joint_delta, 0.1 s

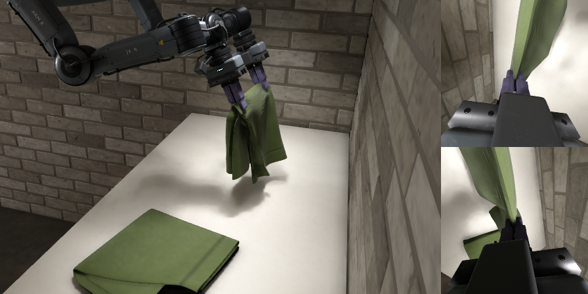R joints 33 2 -18 83 -58 -86 -14, 620 -84 302, 45 0 -89, 89 -1 45, 8. L joints 25 1 -20 91 2 -88 -71, 621 113 303, 45 0 -89, -89 0 -45, 8. Torso joints 787. Base. Camera 951 -1037 658, -34 84 -43, 92 38 3

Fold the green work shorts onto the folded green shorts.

R515508494491506509497498 L515497496487500507503497 B500500500
